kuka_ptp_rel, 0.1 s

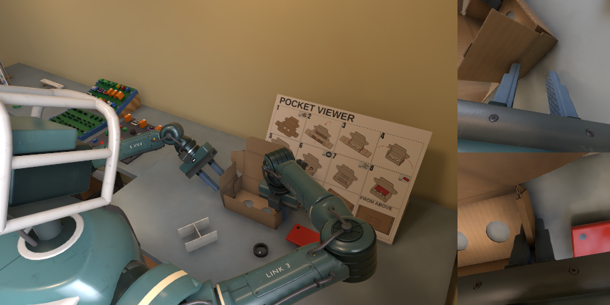R joints 100 36 -104 94 -89 77 -126, 520 -162 23, 14 0 -99, 5 -100 1, 6. L joints 64 39 -60 96 -84 64 -101, 508 47 52, 11 -72 -68, -48 56 -67, 36. Torso joints 254. Base. Camera -78 -476 744, 62 51 -60, 59 -80 -7

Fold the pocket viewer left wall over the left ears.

R: GRIP(0.0)
L: PTP_REL {A1 0.93, A2 -0.53, A3 -0.46, A4 0.59, A5 -1.61, A6 0.51, A7 -4.04}
